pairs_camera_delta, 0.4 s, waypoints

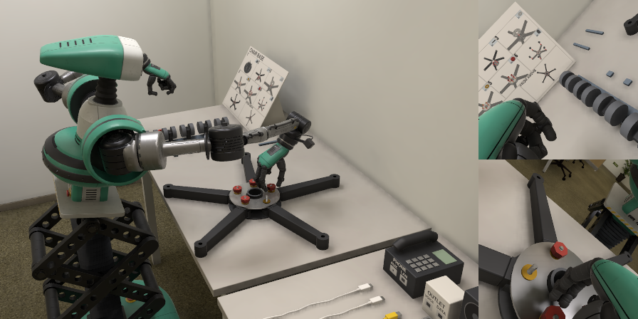R 105 83 1761, 3 89 46, -92 21 -34, 35, tips 15 22 124, 24 72 125, 7 72 125, -10 40 66, -22 39 59. L -311 -257 2184, 4 88 47, -99 9 -8, 21, tips 17 -22 107, 17 -72 108, 7 -44 75, -9 -40 66, -22 -39 60. Base. Camera 954, -3 -89 -46

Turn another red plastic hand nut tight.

R: position x=+0 y=+1 z=+1 rotation rx=-0.4 ry=+0.5 rz=+0.1 grip=-11 thumb thumb_x=+1 thumb_y=+9 thumb_z=-1 index index_x=+0 index_y=-6 index_z=+0 middle middle_x=+0 middle_y=-6 middle_z=+0 ring ring_x=+0 ring_y=+0 ring_z=+0 little little_x=+0 little_y=+0 little_z=-1 | L: position x=+0 y=+0 z=+0 thumb thumb_x=-1 thumb_y=-1 thumb_z=+0 index index_x=+0 index_y=+1 index_z=+0 middle middle_x=-1 middle_y=+0 middle_z=+0 ring ring_x=+0 ring_y=+1 ring_z=+0 little little_x=+0 little_y=+0 little_z=-1 | base forward=+0 left=+0 turn_left=+0.0
